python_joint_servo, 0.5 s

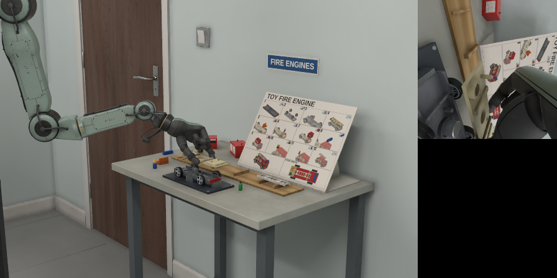R joints 36 4 100 -10 -45 -50, 538 -400 81, 2 -76 -65, 100 1 2, 31, tips 20 22 149, 20 91 150, 8 54 76, -13 51 67. Torso joints 683. Base. Camera -753 -1954 648, 63 74 -24, 76 -65 0
arm.servo_j([0.626, 0.075, 1.744, -0.180, -0.789, -0.877])
arm.gripper.move(0.031)
arm.move_thumb(0.020, 0.022, 0.149)
arm.move_index(0.020, 0.091, 0.150)
arm.move_middle(0.008, 0.054, 0.076)
arm.move_ring(-0.013, 0.051, 0.067)
torso.move(0.683)
base.move(0.000, 0.000, 0.000)

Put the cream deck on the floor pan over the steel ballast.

arm.servo_j([0.670, 0.020, 1.754, -0.143, -0.740, -0.922])
arm.gripper.move(0.016)
arm.move_thumb(0.022, 0.048, 0.143)
arm.move_index(0.024, 0.065, 0.144)
